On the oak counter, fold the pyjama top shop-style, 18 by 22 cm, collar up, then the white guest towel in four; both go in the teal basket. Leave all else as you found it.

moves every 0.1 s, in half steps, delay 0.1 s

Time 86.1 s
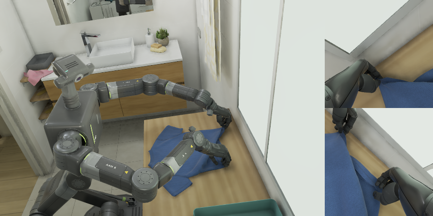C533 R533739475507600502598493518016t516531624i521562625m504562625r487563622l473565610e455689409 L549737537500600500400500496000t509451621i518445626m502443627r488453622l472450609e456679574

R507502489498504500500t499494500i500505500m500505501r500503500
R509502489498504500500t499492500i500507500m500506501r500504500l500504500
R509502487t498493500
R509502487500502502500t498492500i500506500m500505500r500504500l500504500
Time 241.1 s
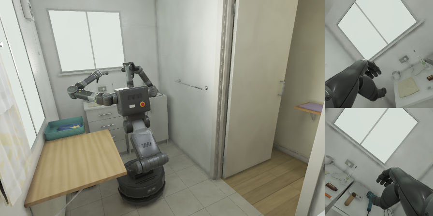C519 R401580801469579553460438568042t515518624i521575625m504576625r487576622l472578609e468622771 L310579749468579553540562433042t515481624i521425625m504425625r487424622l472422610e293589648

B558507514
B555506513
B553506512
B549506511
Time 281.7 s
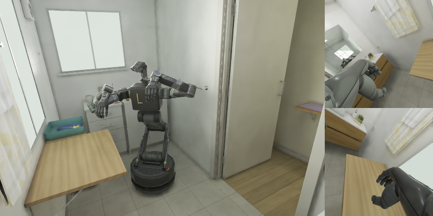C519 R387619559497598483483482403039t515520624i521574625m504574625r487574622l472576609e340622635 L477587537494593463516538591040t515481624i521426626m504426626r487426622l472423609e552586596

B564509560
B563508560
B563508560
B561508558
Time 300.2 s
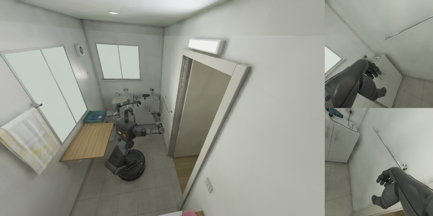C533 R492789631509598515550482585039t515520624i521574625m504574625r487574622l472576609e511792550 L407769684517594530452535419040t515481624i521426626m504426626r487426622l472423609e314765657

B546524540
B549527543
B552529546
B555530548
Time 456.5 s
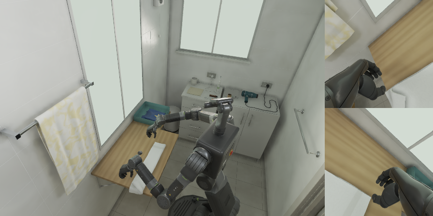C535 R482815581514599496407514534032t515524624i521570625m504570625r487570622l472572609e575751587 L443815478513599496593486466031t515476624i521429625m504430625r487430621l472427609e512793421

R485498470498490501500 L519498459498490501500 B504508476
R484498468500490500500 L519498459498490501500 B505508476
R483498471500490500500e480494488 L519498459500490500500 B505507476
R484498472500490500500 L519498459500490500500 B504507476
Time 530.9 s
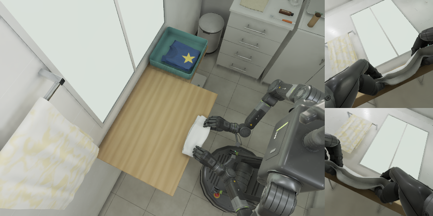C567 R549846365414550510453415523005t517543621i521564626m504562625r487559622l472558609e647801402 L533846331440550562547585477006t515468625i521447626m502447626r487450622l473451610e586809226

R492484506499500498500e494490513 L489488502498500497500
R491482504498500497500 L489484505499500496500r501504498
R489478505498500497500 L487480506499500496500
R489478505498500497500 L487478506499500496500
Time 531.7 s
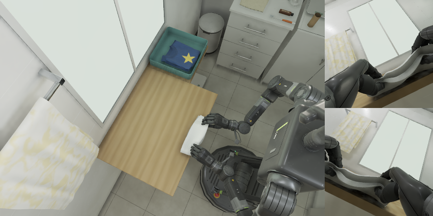C567 R546838366417555508449418525005t517543621i521564626m504562625r487557622l472558609e647797406 L529839333443555561551582474005t515468625i521447626m502447626r487451621l473451610e587808225

R478456510496500491500 L481456511496498491500
R477452513495500489500 L476452511495500489500
R475448512493500490500 L473448511495500489500
R475450512495500489500 L472448512496500491500
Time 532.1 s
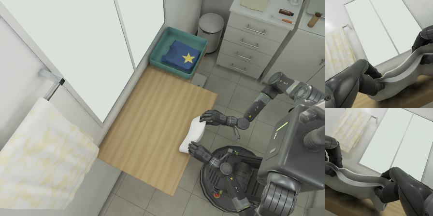C567 R542830368421560507443423528005t517543621i521564626m504562625r487557621l472558609e647794410 L525830335447561559557577472005t515468625i521448626m502448626r487451621l473451610e592809227

R470450513496500491500i499480492e481478525 L470448513496500491500
R468454514496498491500 L470454513494500492500
R467458515494500492500 L468460514494500492500
R468460514494500492500i500480493 L468462514496500491500
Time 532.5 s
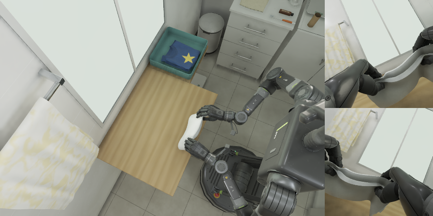C567 R536820371425566504438428530005t517543621i520563626m504562625r487557621l472558609e643790415 L519820337451566557562572470005t515468625i521448626m502448626r487451621l473451610e586810229

R468462514497500492500 L468462514497500492500
R470464516498500494500 L470466516496500493500
R470466513497500495500t502523489r500499500 L470468516496500493500
R470470513497500495500m500491497l500499500 L470470513496500493500
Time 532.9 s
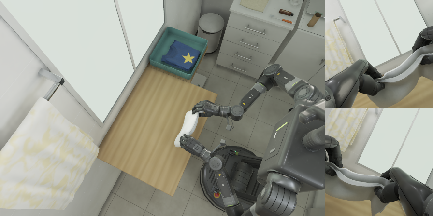C567 R530812374429570502434432532005t517542622i521563626m504562625r487557621l472558609e639786418 L513813340454570555566568468005t515468625i521448626m502448626r487452621l473451610e573809231

R472472512497500495500 L473474511498500494500
R476476511498500494500e477480513 L476476511499500496500
R487486506t502524488i499480492m500490496r500499500e485484510 L484486506
hold
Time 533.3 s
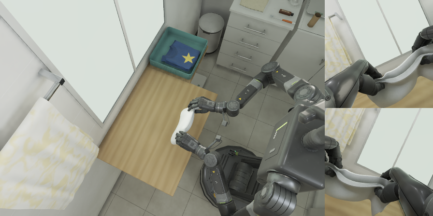C567 R524807376432573500431436534005t517542622i521563626m504562625r487557622l472557609e634783420 L508808343458573553569564467005t515468625i521448626m502448626r487452621l473451610e564807234

hold
hold
L502498499
hold
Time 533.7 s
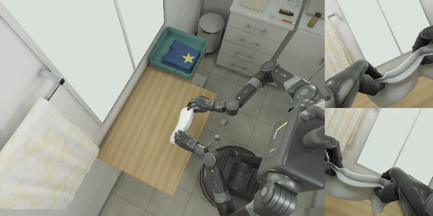C567 R524807377432573501431436534005t516542622i520563626m504562625r487556622l472557609e633782420 L507807343458573553569564467005t515468626i521448626m502448626r487452621l473451610e563807235

R502496499 L502498499
hold
L502498499
L502498499
hold
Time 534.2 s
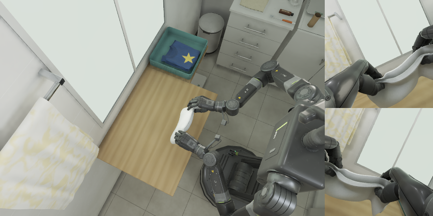C567 R524806377432573501431436534005t516542622i520563626m504562625r487556622l472557609e633782420 L507807343458573553569564467005t515468626i521448626m502448626r487452621l473451610e563807235

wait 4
B500498500
B501493500
B503486500
B504478500
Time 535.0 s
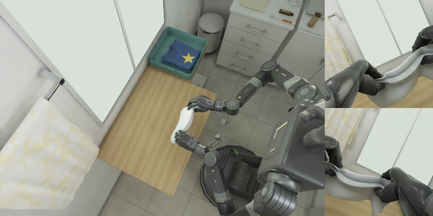C567 R524806378432574501431436533005t516542622i520563626m504562625r487556622l472557609e634782422 L508807344458573554569564467005t515468625i521448626m502448626r487452621l473451610e564807236

B505471500
R503500508498500501500 B506464500
B507458500
B508452500
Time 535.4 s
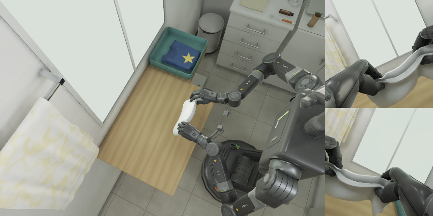C567 R529806392432573501431436534005t516542622i520563626m504562625r487556622l472557609e638782433 L512807358458573554569564467005t515468625i521448626m502448626r487452621l473451610e568807247

L501498502 B509448500
B510443500
B511439500
B511437500
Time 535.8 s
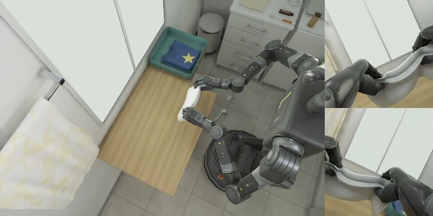C567 R536806414432573501431436534005t516542622i520563626m504562625r487556622l472557609e645782455 L520807380458573554569564467005t515468625i521448626m502448626r487452621l473451610e575807269

B511436500
B511436500
B511434500
B511436500
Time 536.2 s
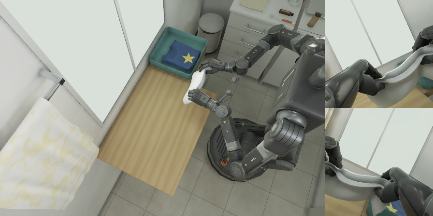C567 R546806441432573500431436534005t516542622i520563626m504562625r487556622l472557609e654782481 L529807408458573553569564467005t515468625i521448626m502448626r487452621l473451610e584807296

B511437500
B511440500
B510444500
B509449500
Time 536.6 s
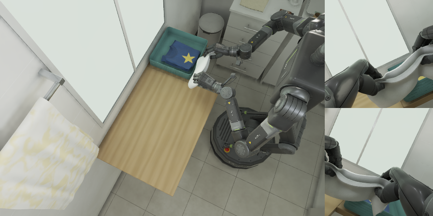C567 R554806468432573500431436534005t516542622i520563626m504562625r487556622l472557609e663782508 L538807434458573553569564466005t515468625i521448626m502448626r487452621l473451610e593807322

R498498494 B508453500
B507459500
B506466500
B505473500
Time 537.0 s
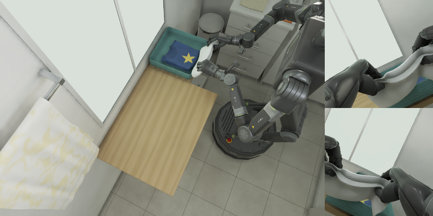C567 R561806486432573500431436534005t516542622i520563626m504562625r487556622l472557609e669782528 L544807453458573553569564466005t515468625i521448626m502448626r487452621l473451610e599807342

B503480500
B502487500
hold
hold
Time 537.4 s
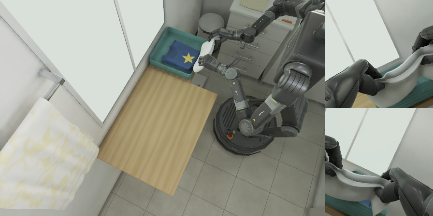C567 R563806494432573500431436534005t516542622i520563626m504562625r487556622l472557609e672782536 L546807460458573553569564467005t515468626i521448626m502448626r487452621l473451610e602807350

hold
hold
hold
hold
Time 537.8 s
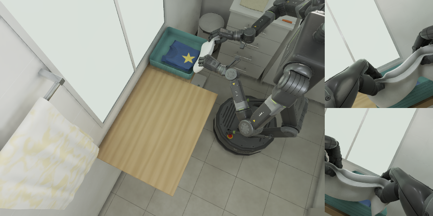C567 R563806493432573501431436534005t516542622i520563626m504562625r487556622l472557609e672782537 L546807459458573553569564467005t515468626i521448626m502448626r487452621l473451610e602807351

hold
hold
hold
hold
hold
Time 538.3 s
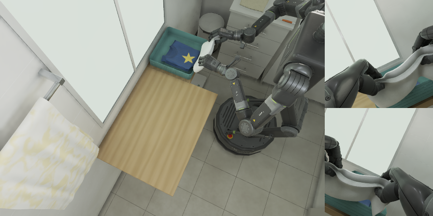C567 R563806493432573500431436534005t516542622i520563626m504562625r487556622l472557609e672782537 L546807460458573553569564467005t515468626i521448626m502448626r487452621l473451610e602807351

hold
R492494506 L493494504
R482490509501500502500 L484490508501500502500
R476488511 L476488514
R475490512501500502500 L473488513501500502500
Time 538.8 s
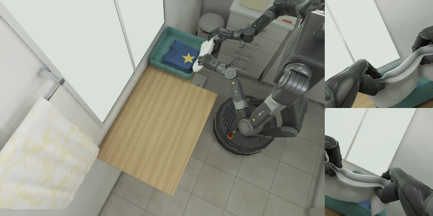C567 R561805494432573501431435534005t516542622i520563626m504562625r487556622l472557609e671782537 L545806461457573554569565467005t515468625i521448626m502448626r487452621l473451610e601807352

R471488517502500503500 L471484514
R467488519 L468486517502500503500
R465488519502502503500 L466488521
R463488520e476492499 L463490520501500504500
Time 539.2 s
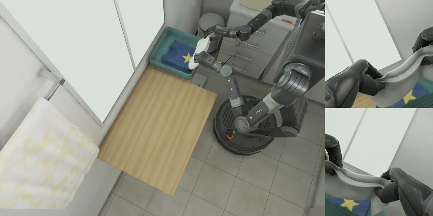C567 R555804498431572501432434533005t516542622i520563626m503562625r487556622l472557609e668781537 L538803464456572554568566467005t515468625i521448626m502448626r487452621l473451610e597806356

R460492522502500503500e474490501 L461492521501500504500
R458496523502500503500e474494498 L458494523502500503500
R453498524501500504500e474500493 L452498525502500503500
R448498527502500506500e472500490 L448498527503500505500
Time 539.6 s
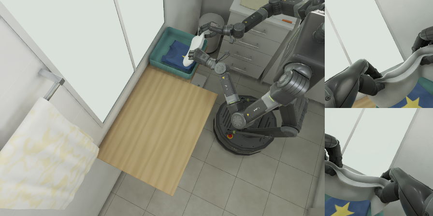C567 R546802503429571503434432532005t516542622i520563626m503562625r487556622l472557609e663780537 L530802469455570555566568468005t515468625i521448626m502448626r487452621l473451610e592805362

R445502529503500505500 L447502528503500505500
R445504529503500505500 L445504529503500505500
R445504529502500506500 L444506528502500506500e477488537
R447506528502500506500 L446506527t504462483
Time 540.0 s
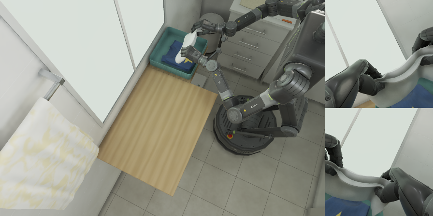C567 R535803509427568503436430531005t516542622i520563626m503562625r487556622l472557609e656780534 L518803475452568556564571469005t515468625i521448626m502448626r487452621l473451610e587803369

R453508524 L452508522502500503500
R458510521502502503500e469506480 L458508521503500505500
R465512519503502505500e471506478 L463512517
R468514514 L467514515502498503500
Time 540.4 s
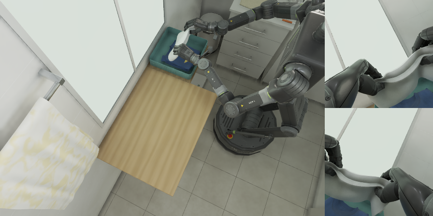C567 R524805515425566504438428530005t516542622i520563626m503562625r487556622l472557609e650781530 L507805481451565557561573470005t515468625i521448626m502448626r487452621l473451610e584801377

R473518513501500504500 L472518512502498503500
R476522511501500504500 L476524511
R481524511 L479524509501500502500
R481522508 L481522508502500503500
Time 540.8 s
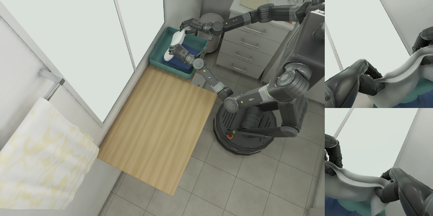C567 R517810518423564505440426529005t516543622i520563626m503562625r487556622l472557609e645784524 L501810484449564557560574471005t515468625i521448626m502448626r487452621l473451610e585801385

R486522507501502502500 L484520506
R489518505 L491518504
R495510503501500502500 L496510501
L500502500
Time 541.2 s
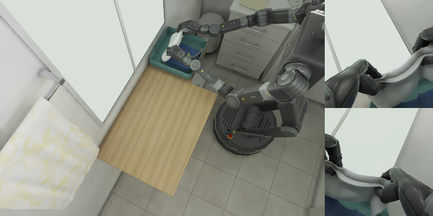C567 R514815520423563506441425529005t516543622i520563626m503562626r487556622l472557609e642786519 L497814486448563558559575471005t515468625i521447626m502448626r487452621l473451610e588801392

hold
hold
hold
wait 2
R503494498 L501496497
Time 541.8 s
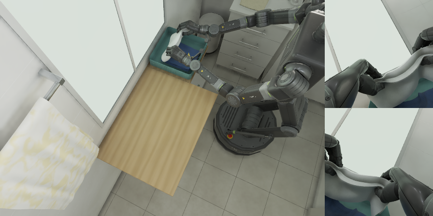C567 R513815520423563505441425529005t516543622i520563626m503562626r487556622l472557609e641787518 L497815486448563558559575471005t515468625i521447626m502448626r487452621l473451610e589801393

hold
hold
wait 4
R505502497 L505502497
R508508497 L508506497
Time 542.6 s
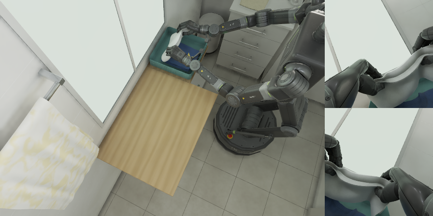C567 R514815520423563505441425529005t516543622i520563626m503562626r487556622l472557609e642787519 L497815486448563558559575471005t515468625i521447626m502448626r487452621l473451610e589801393

R509512496 L511510498
R508510497 L509512496
R509512496 L511514495
R511514495 L511514495498500501500
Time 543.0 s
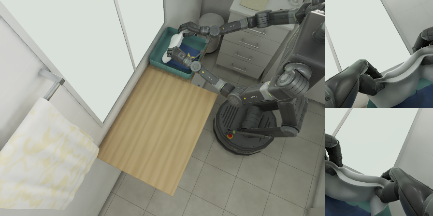C567 R515818519423563505441425529005t516543622i520563626m503562626r487556622l472557609e642788518 L499818486448563558559575471005t515468625i521447626m502448626r487452621l473451610e591803394

R513516494499500498500 L513514494
R513514494 L513514494499500498500
R514514493499500498500 L514514493
R516514492499500498500 L516514492498500497500
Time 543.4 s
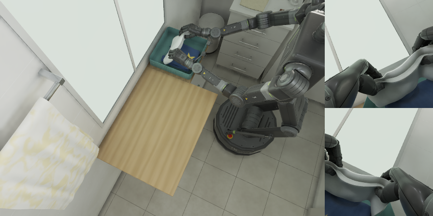C567 R517822518423564505440426529005t516543622i520563626m503562626r487556622l472557609e644790517 L501821485449564557560575470005t515468625i521448626m502448626r487452621l473451610e594804394

R518516491499500496500 L518516491498500497500
R519516489498500494500 L517516489499500496500
R518514491497500495500 L518516491498500494500
R521516491497500495500 L519516489496500493500
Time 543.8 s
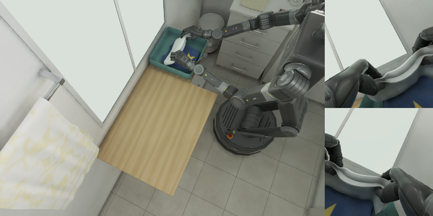C567 R521826517425566504438428530005t516543622i520563626m503562625r487556622l472557609e647791517 L504825483451566557562573470005t515468625i521448626m502448626r487452621l473451610e596806392

R519516489498500494500e508498509 L519516489496500493500
R519516489497500492500 L519516489497500492500
R519514489494500492500 L521516491497500492500e489500473
R521516488494500492500 L519514489497500492500
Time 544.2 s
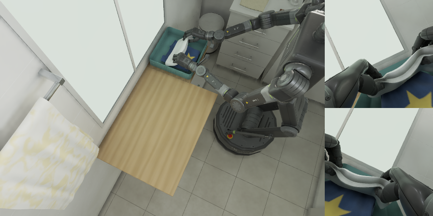C567 R525829515428570503434432532005t516542622i520563626m503562625r487556622l472557609e649791519 L508829481454570555566568468005t515468625i521448626m502448626r487452621l473451610e595806386

R519514489496500491500 L519514489496500491500
R519512492496500491500 L519514489496500491500
R518512491496500491500 L518512491494500492500
R518512491496500491500 L516512492494502492500
